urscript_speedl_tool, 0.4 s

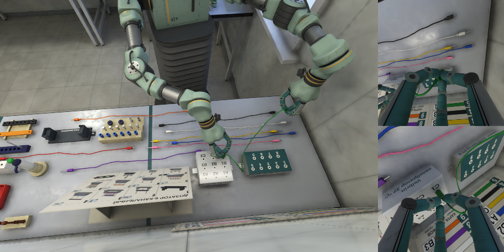R 130 668 217, 41 79 -46, 53 -62 -58, 10, tips 0 -9 140, 14 6 143, -14 6 143. L 397 577 365, -5 99 -11, 94 9 34, 4, tips 0 8 142, 11 -3 143, -11 -3 143. Base. Camera 777, 0 89 45, 100 0 0

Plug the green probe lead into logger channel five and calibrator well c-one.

speedl(in_tool([-0.077, -0.036, -0.141, 0.47, -0.04, -0.73]), a=5) # right
rq_move(210) # right
set_thumb([0.000, -0.029, 0.013]) # right
set_index([0.010, 0.011, 0.007]) # right
set_middle([-0.009, 0.010, 0.006]) # right
speedl(in_tool([-0.001, -0.003, -0.002, 0.00, 0.00, 0.00]), a=5) # left
rq_move(231) # left
set_thumb([0.000, 0.000, 0.000]) # left
set_index([0.000, 0.000, 0.000]) # left
set_middle([0.000, 0.000, 0.000]) # left
set_base([0.000, 0.000, 0.000])
